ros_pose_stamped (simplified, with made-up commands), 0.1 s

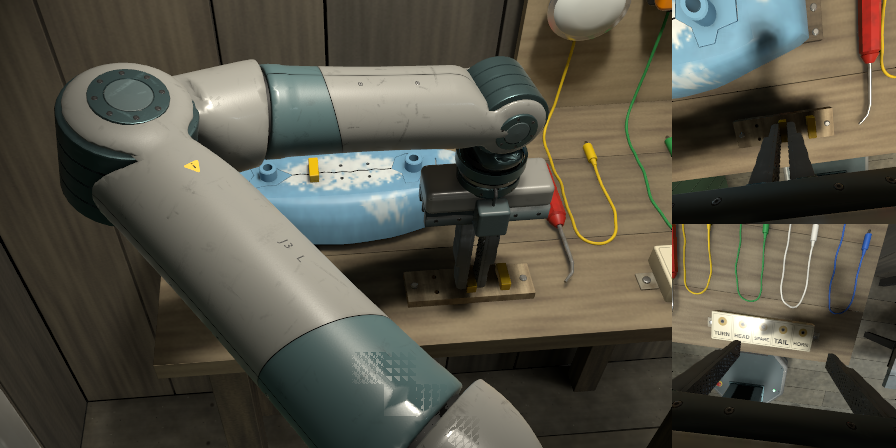R 486 -192 153, 0 0 -100, 0 -100 0, 128. L 496 197 28, 0 0 -100, 0 -100 0, 11. Camera -53 378 770, 65 -3 -76, -7 -100 -2
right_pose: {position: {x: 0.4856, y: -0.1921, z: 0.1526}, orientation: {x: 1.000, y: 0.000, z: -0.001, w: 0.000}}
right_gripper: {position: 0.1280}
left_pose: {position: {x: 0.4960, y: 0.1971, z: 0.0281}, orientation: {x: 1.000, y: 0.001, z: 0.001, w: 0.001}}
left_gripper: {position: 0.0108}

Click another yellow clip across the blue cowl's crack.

right_pose: {position: {x: 0.4856, y: -0.1923, z: 0.1525}, orientation: {x: 1.000, y: 0.000, z: -0.001, w: 0.000}}
left_pose: {position: {x: 0.4972, y: 0.1976, z: 0.0392}, orientation: {x: 1.000, y: 0.001, z: 0.001, w: 0.001}}
left_gripper: {position: 0.0000}
